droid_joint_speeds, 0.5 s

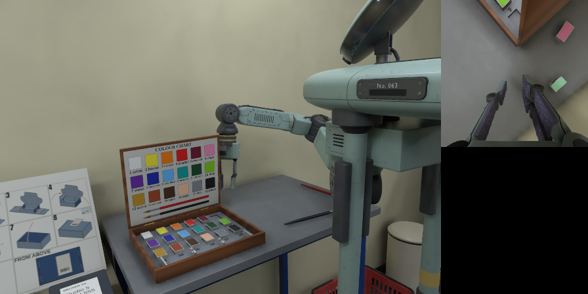R joints 32 103 -71 113 113 -97 121, 589 211 78, -6 10 -99, 58 81 4, 30. Torso joints 576. Base. Camera -354 620 422, 90 -38 -20, -40 -92 -6

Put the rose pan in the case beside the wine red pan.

[-0.43, 0.12, -0.19, -0.30, 0.00, 0.17, 0.77, 0.75, 0.001, 0.000, 0.000, 0.000]
